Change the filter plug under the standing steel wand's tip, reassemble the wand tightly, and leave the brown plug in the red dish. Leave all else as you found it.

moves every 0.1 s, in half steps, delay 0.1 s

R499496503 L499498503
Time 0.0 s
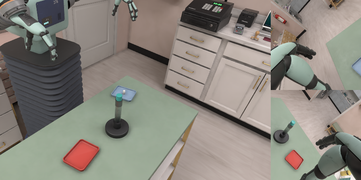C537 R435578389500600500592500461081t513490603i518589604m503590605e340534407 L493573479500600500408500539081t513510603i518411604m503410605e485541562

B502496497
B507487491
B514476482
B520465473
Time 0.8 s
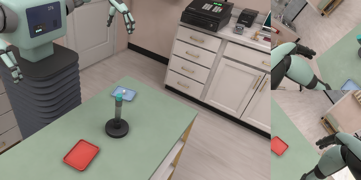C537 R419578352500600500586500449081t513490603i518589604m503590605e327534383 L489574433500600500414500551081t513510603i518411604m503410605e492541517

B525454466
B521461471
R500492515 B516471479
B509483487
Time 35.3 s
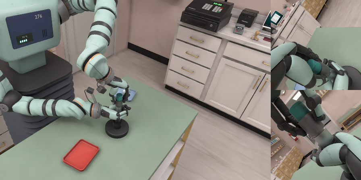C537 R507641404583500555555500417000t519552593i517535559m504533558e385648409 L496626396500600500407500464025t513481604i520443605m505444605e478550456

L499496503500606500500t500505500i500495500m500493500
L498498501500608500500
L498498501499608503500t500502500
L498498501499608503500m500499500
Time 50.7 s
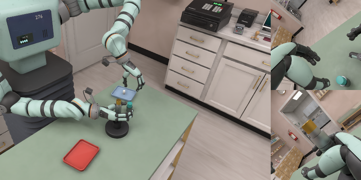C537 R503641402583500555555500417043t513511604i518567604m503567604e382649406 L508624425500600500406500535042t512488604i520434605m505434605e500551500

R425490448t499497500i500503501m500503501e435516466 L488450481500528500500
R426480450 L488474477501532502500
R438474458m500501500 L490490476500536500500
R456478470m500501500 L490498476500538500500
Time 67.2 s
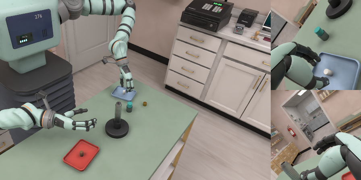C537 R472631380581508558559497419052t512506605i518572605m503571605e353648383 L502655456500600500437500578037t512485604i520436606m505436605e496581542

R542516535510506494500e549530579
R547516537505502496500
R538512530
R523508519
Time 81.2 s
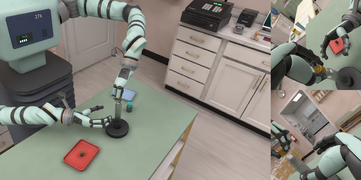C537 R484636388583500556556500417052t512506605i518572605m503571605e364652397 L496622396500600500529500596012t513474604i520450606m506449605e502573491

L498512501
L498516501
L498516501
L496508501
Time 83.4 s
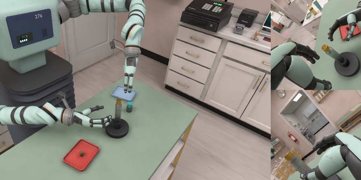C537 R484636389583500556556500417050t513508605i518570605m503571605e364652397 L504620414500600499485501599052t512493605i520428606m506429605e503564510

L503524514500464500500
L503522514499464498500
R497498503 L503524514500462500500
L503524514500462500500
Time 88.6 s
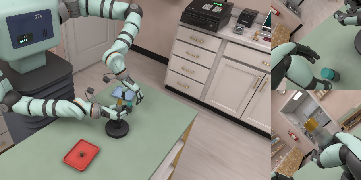C537 R507641404583500555555500417000t517551593i517533558m504532556e385648408 L509650426499600500404499529052t512493605i520428606m506429605e504575500

R497498497m500504494
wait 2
L496510501t500494500i500504500m500505500
L497526503
L497540503i500504500m500505500
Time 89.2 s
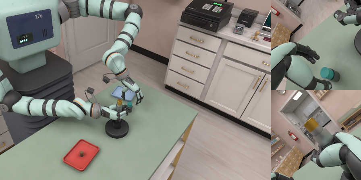C537 R507641404583500555555500417000t517550594i517533558m504532556e385648408 L509652426499600500404499529047t512491605i520430606m506431605e504577499

L496546501t500496500i500505500m500505500
L496536500t500496500i500505500m500505500
L497522499499500498500t500496500i500506500m500505500
L497510499t500496500i500506500m500505500
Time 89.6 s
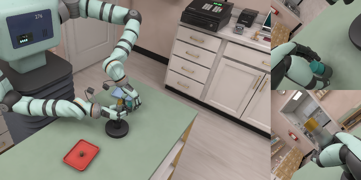C537 R507641404583500555555500417000t517550594i517533558m504532556e385648408 L509661427499600500404499529036t513485605i520436606m506437605e503583498

Lt500496500i500507500m500505500
Lt500496500i500507500m500505500
Lt500496500i500507500m500505500
Lt500495500i500507500m500505500
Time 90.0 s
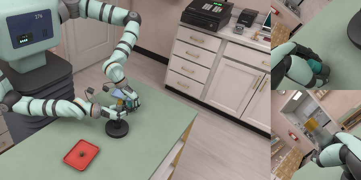C537 R507641404583500555555500417000t517550594i517533558m504532556e385648408 L509662427500600500404500529025t513481605i520444606m506443605e503584498

Lt500500499i499501499m500505500
Lt500498500i499503499m500501500
Lt501491498i499507498m499502499
Lt502484497i499510498m499504498
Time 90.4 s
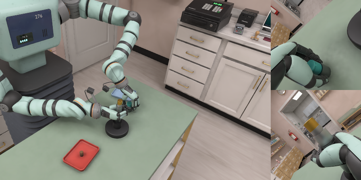C537 R507641404583500555555500417000t517550594i517533558m504532556e385648408 L509662427500600500404500529023t512482605i520446606m506447606e503584498

Li499509498
Lm500505498
L499496496i498509497
hold
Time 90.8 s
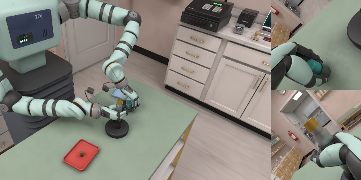C537 R507641404583500555555500417000t517550594i517533558m504532556e385648408 L509662427500600500404500529021t512480605i521446606m505447605e503584498

hold
hold
L496480500
L495460498500498500500
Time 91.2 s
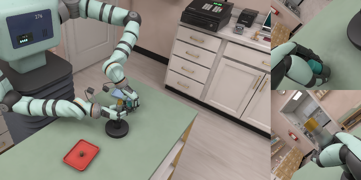C537 R507641404583500555555500417000t517550594i518533558m504532556e385648408 L509661427500600500404500529021t512480605i520447606m505447605e503583498

L495438493500490500500
L493424488502482499500e499450481
L492426480502474499500t502484496i498510497m500505498e495450465
L490436474500466500500t502482495i498511497m500506498e491458456
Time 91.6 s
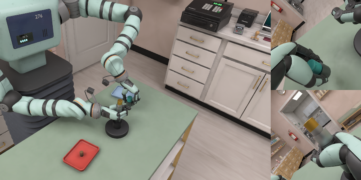C537 R507641404583500555555500417000t517550594i518533558m504532556e385648408 L508648425500600500402500520021t512480605i520447606m505447605e503574495

L490442474500464500500t502480494m500507497e487464447
L488444475502464499500i498512496e484458450
L488444475502464499500
L490442474500466500500
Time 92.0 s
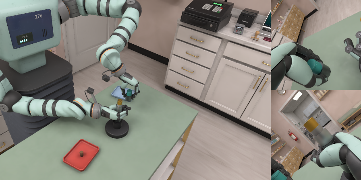C537 R507641404583500555555500417000t517550594i518533558m504532556e385647408 L506636419500600500400500493020t512479605i520446606m506447605e499564484

L488444475500466500500
L488442475502464499500
L489444472502464499500
L487450468500466500500e452442444
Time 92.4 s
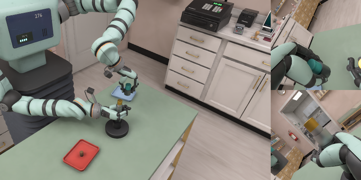C537 R507641404583500555555500417000t517550594i518533558m504532556e385647408 L504624414500600500406500466020t512480605i520446606m506447605e493555474

L480460456500468500500e434442427
L476470441500468500500e425468416
L475484437500474500500e432496422
L477500442500482500500e444518436
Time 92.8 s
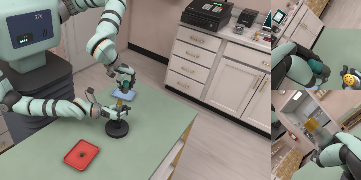C537 R507641404583500555555500417000t517550594i518533558m504532556e385648409 L500617403499600500417500444020t512480605i520446606m506447605e478547457

L485508463499490498500e466524458
R497498499498500501500 L492514486
L497508497
hold
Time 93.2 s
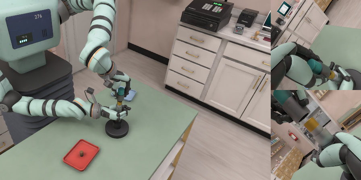C537 R507641404584500555555501417000t517550594i518533558m504532556e385648409 L497619396500600500421500438020t512480605i520446606m506447605e473551451

hold
L498498501
hold
L499498503
hold
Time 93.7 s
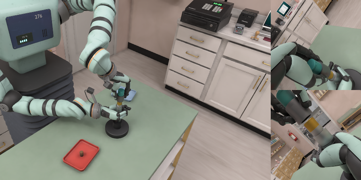C537 R507641404584500555555501416000t517550594i518533558m504532556e385648409 L498620396500600500421500439020t512480605i520446606m506447605e474551452

L499498503
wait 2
L496498500
hold
L496504500
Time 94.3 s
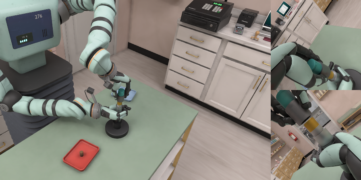C537 R507641404584500555555501417000t517550594i518533558m504532556e385648409 L497620396500600500421500439020t512480605i520446606m506447605e474551452

L496512501
L496516501
L498514501
L498506501
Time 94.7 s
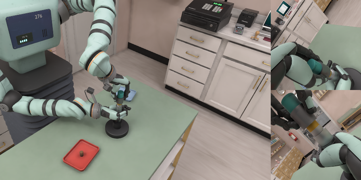C537 R507641404583500555555501417000t517550594i518533558m504532556e385648409 L497623396500600500421500439020t512480605i520446606m506447605e474553451

Lt504481494m499507497
hold
hold
hold
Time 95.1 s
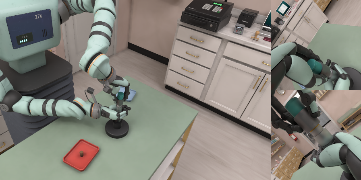C537 R507641404584500555555501416000t517550594i518533558m504532556e385648409 L497624396500600500421500439020t513479604i520446606m505447605e474553451

hold
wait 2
L497496499
L499498498t501481495
L498504501
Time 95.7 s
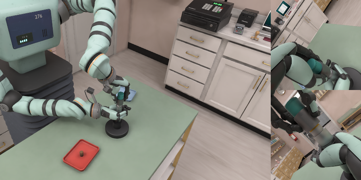C537 R507641404584500555555501416000t517550594i518533558m504532556e385648409 L497624396500600500421500439020t513479604i520446606m505447605e474553451

L498510501
L498506501
hold
hold
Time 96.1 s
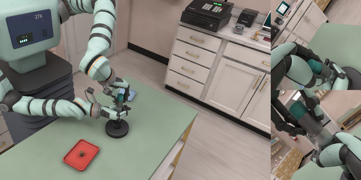C537 R507641404583500555555501417000t517551594i518533558m504532556e385648409 L497626396500600500421500439020t512480605i520446606m505447605e474554451

L498498501500530500500
L498498501500566500500t503480494
L498498501500588500500
L500498500500602500500
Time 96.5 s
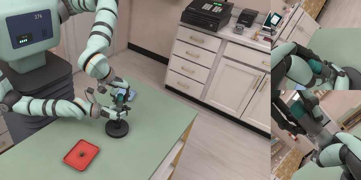C537 R507641404584500555555501416000t517551594i518533558m504532556e385648409 L497626396500600500405500467020t512480605i520446606m505448605e481551458

L497498499498608501500
L497498499499608503500
L497500499501608502500e557528587
L497498499500608500500
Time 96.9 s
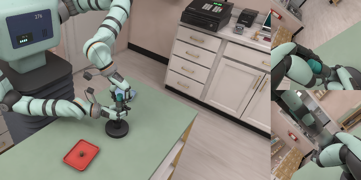C537 R507641404584500555555500416000t517551594i518533558m504532556e385648409 L497626396500600501411499546020t512479604i520446606m505447605e494555476

L496498500498608501500
L496500501499608503500
L496500501499606503500
L497498499498602501500e515572522
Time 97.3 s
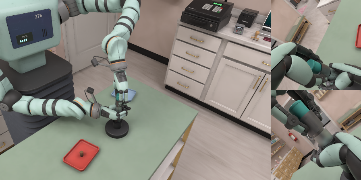C537 R507641404584500555555500416000t517551594i518533558m504532556e385648410 L497626396500600502473499596020t512479604i520446606m505447605e501563489

L497498499498602501500
L497500499499606503500
L496500500501608502500
L494498500501608502500
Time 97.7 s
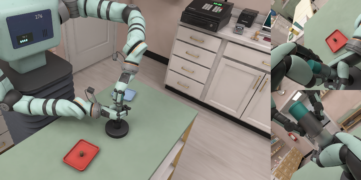C537 R507641404584500554554500416000t517551594i518533558m504532556e385648410 L497626396500600500550500587020t512479604i520446606m505447605e500579484

L496498500500598500500
L496498500500582500500e451522410
L496498501502550499500
L496498501501520497500
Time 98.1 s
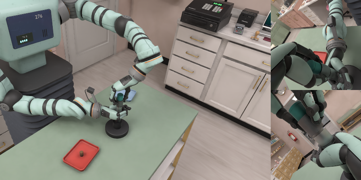C537 R507641404584500554554500416000t517551594i518533558m504532556e385648410 L497626396499600499593502537020t512479604i520446606m505447605e492583468

hold
hold
L498498501502496499500t501488497i499508498m500505498
L498498501502490499500t500498500i500501500m500501500e502512506
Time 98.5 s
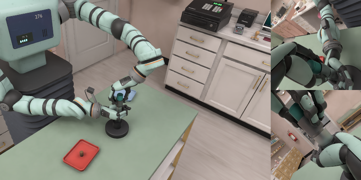C537 R507641404584500555555500416000t517551594i518533558m504532556e385648410 L497626396499600499595501532020t512479604i520446606m505447605e491583467

L498498501501480497500t500501500i500499500m500499500
L498498501501466497500t501501500i500498500m500498500
L498498501502434499500t501501500i500498500m500498500
L500498500500404500500t501502500i500497500m500498500e536522589
